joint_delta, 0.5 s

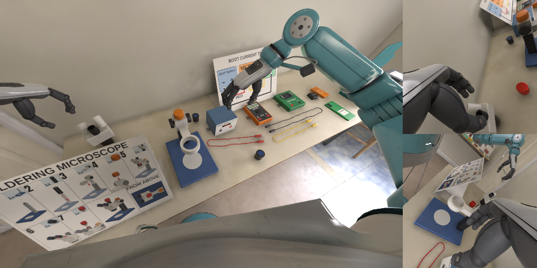R joints 73 50 -54 99 106 -85 -47, 455 -196 290, 0 0 -100, -5 100 0, 61, tips 15 9 124, 21 85 125, 4 85 125. L joints 39 60 -7 108 76 -87 -6, 478 366 299, 0 0 -100, -86 50 0, 49, tips 15 -15 124, 21 -79 125, 4 -79 125. Torso joints 324. Base. Camera 133 -12 609, 56 -9 -82, -16 -99 0

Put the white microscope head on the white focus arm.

R500500500500500500500501t500499500i500500500m500500500 L625385388168524507105501t500500500i500500500m500500500 B500500500
